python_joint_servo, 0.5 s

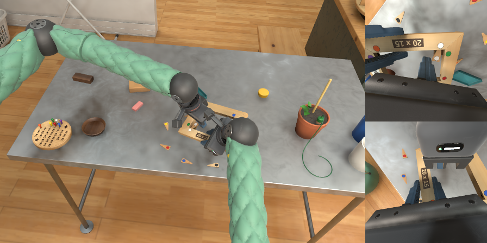R joints 74 26 -65 89 -85 74 -64, 853 67 108, -1 62 -79, 85 42 31, 30. L joints 98 40 -97 100 78 -73 73, 878 131 102, 37 -7 -93, -14 98 -13, 0. Torso joints 584. Camera 461 -371 867, 36 54 -76, 85 -53 2
right.servo_j([1.287, 0.454, -1.138, 1.556, -1.486, 1.297, -1.121])
right.gripper.move(0.030)
left.servo_j([1.705, 0.691, -1.692, 1.747, 1.358, -1.267, 1.270])
left.gripper.move(0.000)
torso.move(0.584)

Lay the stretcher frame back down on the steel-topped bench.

right.servo_j([1.285, 0.456, -1.136, 1.559, -1.487, 1.292, -1.120])
right.gripper.move(0.001)
left.servo_j([1.724, 0.674, -1.692, 1.659, 1.522, -1.329, 1.045])
left.gripper.move(0.024)
